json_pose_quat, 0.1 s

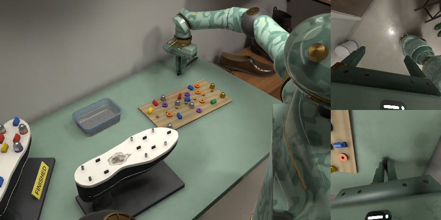R 463 -653 23, 1 1 -100, 95 -32 1, 11. L 202 579 301, 0 0 -100, 0 -100 0, 110. Base. Camera 273 466 787, 16 -74 -66, -97 -23 2
{"right": {"position": [0.463, -0.653, 0.023], "rotation": [0.000, -0.813, -0.582, -0.005], "gripper": 0.011}, "left": {"position": [0.202, 0.579, 0.301], "rotation": [0.000, 1.000, 0.000, -0.001], "gripper": 0.110}, "base": [0.000, 0.000, 0.000]}

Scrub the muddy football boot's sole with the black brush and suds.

{"right": {"position": [0.467, -0.646, 0.045], "rotation": [-0.004, -0.808, -0.589, -0.002], "gripper": 0.000}, "left": {"position": [0.202, 0.580, 0.301]}}
